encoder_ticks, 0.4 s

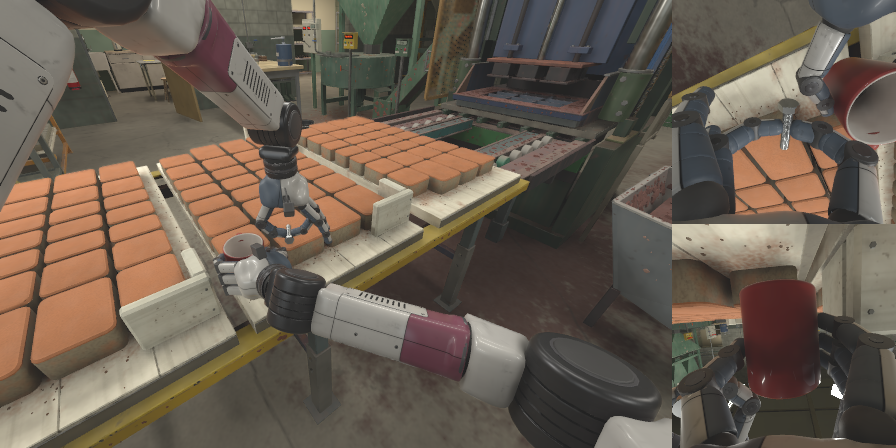R joints 84 -10 91 81 14 42 150, 573 347 895, 52 77 -37, -83 56 0, 71, tips 0 -47 145, 23 40 147, 0 42 147, -23 41 147. L joints 152 5 -1 86 -3 -50 -63, 646 282 922, 1 -1 -100, -49 87 -2, 5, tips 0 14 128, 23 -78 145, 0 -8 130, -23 -80 144. Torso joints 129. Camera 226 30 1284, 78 28 -57, 33 -94 0
3001,1932,3088,2975,2205,2521,3756,71,0,-47,145,23,40,147,0,42,147,-23,41,147,3782,2106,2032,3021,2019,1479,1327,5,0,14,128,23,-78,145,0,-8,130,-23,-80,144,129

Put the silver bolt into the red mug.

3003,1932,3088,2978,2205,2523,3756,56,0,-14,139,23,23,145,0,24,144,-23,23,145,3896,2157,1970,3149,1997,1497,1269,0,0,10,126,23,-78,145,0,-1,126,-23,-79,145,128
